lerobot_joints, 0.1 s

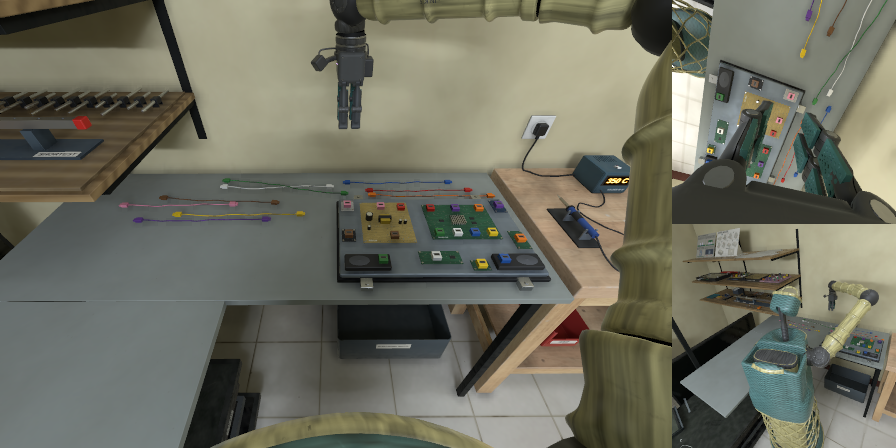R joints 131 33 54 85 124 84 -41, 817 -201 1192, 0 0 -100, 99 -16 0, 40. Torso joints 630. Base. Head -12 42. Camera 132 -19 1485, 72 -16 -67, -22 -98 0
{"j1.pos": 130.6, "j2.pos": 33.2, "j3.pos": 54.3, "j4.pos": 85.1, "j5.pos": 124.0, "j6.pos": 83.8, "j7.pos": -41.2, "grip.pos": 36, "t1.pos": 630.2, "forward.pos": 0.0, "left.pos": 0.0, "turn_left.pos": 0.0, "pan.pos": -12.4, "tilt.pos": 42.4}

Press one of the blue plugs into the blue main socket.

{"j1.pos": 130.2, "j2.pos": 33.4, "j3.pos": 54.0, "j4.pos": 83.6, "j5.pos": 123.6, "j6.pos": 84.1, "j7.pos": -42.3, "grip.pos": 36, "t1.pos": 630.2, "forward.pos": 0.0, "left.pos": 0.0, "turn_left.pos": 0.0, "pan.pos": -12.4, "tilt.pos": 42.4}
